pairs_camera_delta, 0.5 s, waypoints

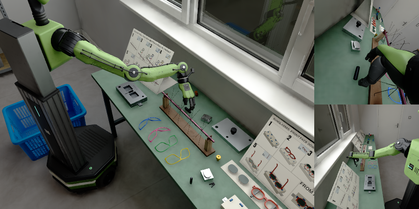R 183 -3 1565, -2 75 67, 37 63 -69, 72, tips 15 3 124, 24 90 125, 6 91 125, -10 40 66. Base. Camera 1151, -3 -72 -69

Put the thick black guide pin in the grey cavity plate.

position x=+4 y=+18 z=+23 rotation rx=+0.4 ry=-3.7 rz=-4.1 thumb thumb_x=+0 thumb_y=+0 thumb_z=+0 index index_x=+0 index_y=+0 index_z=+0 middle middle_x=+0 middle_y=+0 middle_z=+0 ring ring_x=+0 ring_y=+0 ring_z=+0 | base forward=+0 left=+0 turn_left=+0.0
